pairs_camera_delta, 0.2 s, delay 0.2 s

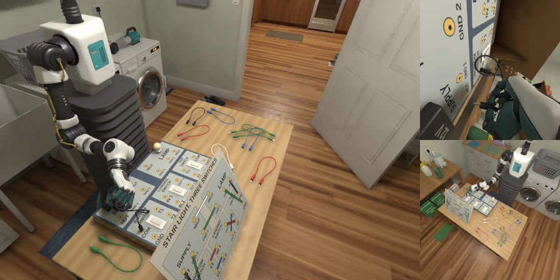R -334 245 799, -39 88 -28, 91 31 -29, 1, tips 16 35 106, 20 56 108, 6 45 63, -10 43 55, -22 43 51. Base. Camera 830, 3 -74 -67

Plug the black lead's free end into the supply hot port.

position x=+1 y=+1 z=-1 grip=-1 thumb thumb_x=+1 thumb_y=+9 thumb_z=-5 index index_x=+1 index_y=-8 index_z=-5 middle middle_x=+0 middle_y=+0 middle_z=-1 ring ring_x=+0 ring_y=+0 ring_z=+0 little little_x=+0 little_y=+0 little_z=+0 | base forward=+0 left=+0 turn_left=+0.0
